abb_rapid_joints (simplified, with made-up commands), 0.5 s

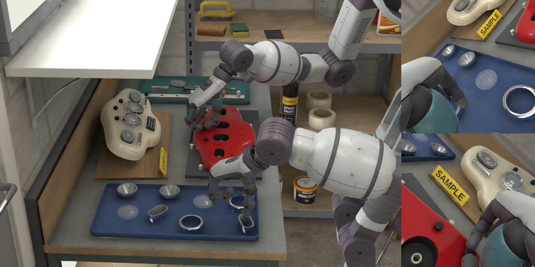R joints 19 20 -29 118 14 -74 11, 550 -42 52, 2 1 -100, 90 43 2, 0, tips 24 43 134, 27 72 135, 9 55 85. L joints -7 36 13 122 49 -67 -18, 457 386 68, 0 0 -100, -90 43 0, 41, tips 22 -16 153, 21 -100 155, 8 -54 93. Torso joints 539. Base. Camera 451 1592 925, 6 -88 -48, -100 -6 -1
T_ROB_R: MoveAbsJ [19.3,20.0,-29.3,117.6,14.0,-73.9,11.4], v10, fine, tool0;
T_ROB_R: g_MoveTo 0.2;
T_ROB_R: Set_thumb [24.1,42.6,134.0];
T_ROB_R: Set_index [26.9,71.8,135.5];
T_ROB_R: Set_middle [8.8,54.6,84.6];
T_ROB_L: MoveAbsJ [-7.2,35.8,13.4,121.9,49.5,-67.1,-17.5], v10, fine, tool0;
T_ROB_L: g_MoveTo 41.2;
T_ROB_L: Set_thumb [21.5,-15.5,153.5];
T_ROB_L: Set_index [21.5,-100.0,154.7];
T_ROB_L: Set_middle [8.4,-54.2,93.4];
Set_torso [539.3];
Set_base [0.0,0.0,0.0];

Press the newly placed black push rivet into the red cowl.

T_ROB_R: g_MoveTo 6.6;
T_ROB_R: Set_thumb [23.9,38.8,134.0];
T_ROB_R: Set_index [25.9,77.1,135.5];
T_ROB_R: Set_middle [8.8,54.6,84.2];
T_ROB_L: g_MoveTo 41.5;
T_ROB_L: Set_thumb [21.7,-15.2,153.5];
T_ROB_L: Set_index [21.4,-99.7,154.7];
T_ROB_L: Set_middle [8.4,-54.5,93.8];
Set_base [0.0,-0.2,0.0];
